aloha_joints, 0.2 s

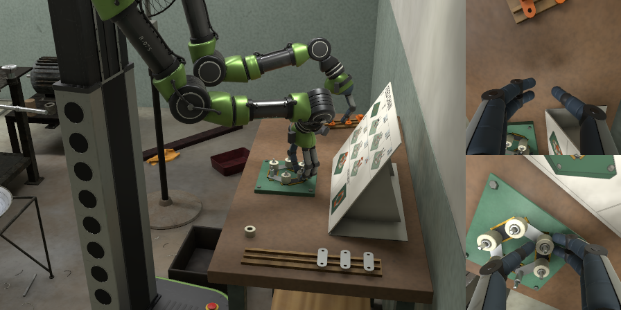R joints -30 23 65 38 -101 73, 480 84 42, 0 0 -100, 77 -64 0, 27, tips 0 -22 145, 12 23 146, -12 22 147. L joints 23 3 100 16 -67 155, 520 381 96, 0 0 -100, 100 0 0, 25, tips 0 22 145, 12 -20 146, -12 -21 147. Torso joints 756. Base. Camera 825 -1350 820, -32 84 -44, 94 35 -3
[0.408, 0.058, 1.754, 0.280, -1.172, 2.710, 0.20, 0.000, 0.022, 0.145, 0.012, -0.020, 0.146, -0.012, -0.021, 0.147, -0.521, 0.397, 1.140, 0.658, -1.769, 1.271, 0.21, 0.000, -0.022, 0.145, 0.012, 0.023, 0.146, -0.012, 0.022, 0.147, 0.756, 0.000, 0.000, 0.000]

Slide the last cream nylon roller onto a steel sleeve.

[0.408, 0.058, 1.754, 0.280, -1.172, 2.709, 0.20, 0.000, 0.022, 0.146, 0.012, -0.020, 0.147, -0.012, -0.021, 0.147, -0.520, 0.390, 1.186, 0.663, -1.800, 1.295, 0.25, 0.000, -0.024, 0.145, 0.012, 0.024, 0.147, -0.012, 0.024, 0.147, 0.756, 0.000, 0.000, 0.000]
